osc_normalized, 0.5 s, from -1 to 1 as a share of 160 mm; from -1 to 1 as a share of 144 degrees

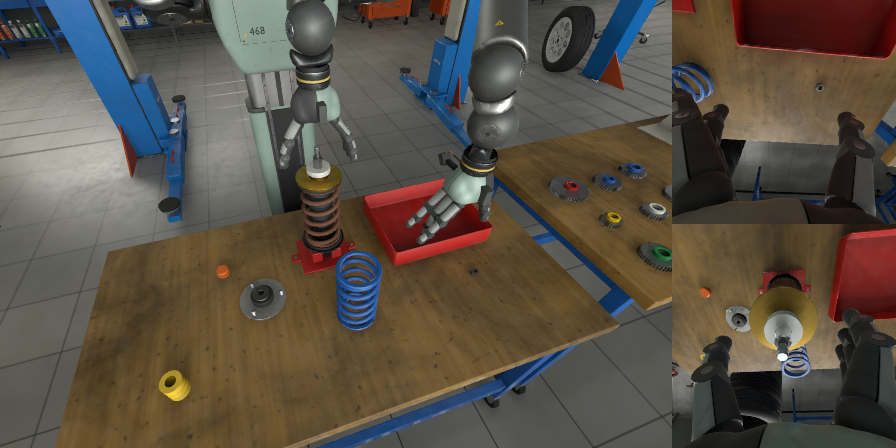R 444 0 322, 1 -1 -100, 0 100 -1, 126, tips 0 -73 145, 23 72 147, 0 71 147, -23 72 147. L 615 257 201, -1 0 -100, 0 100 0, 126, tips 0 75 145, 23 -100 131, 0 -73 147, -23 -96 135. Base. Camera 990 -126 686, -67 20 -72, 30 95 -2

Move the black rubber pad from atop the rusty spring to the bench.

[0.008, 0.006, -0.271, 0.000, 0.000, 0.000, -0.88, 0.000, 0.033, 0.008, 0.000, -0.022, 0.005, 0.000, -0.015, 0.005, 0.000, -0.022, 0.005, 0.002, 0.000, -0.001, 0.000, 0.000, 0.000, -1.00, 0.000, 0.000, 0.000, 0.000, 0.000, 0.000, 0.000, 0.000, 0.000, 0.000, 0.000, 0.000, 0.000, 0.000, 0.000]
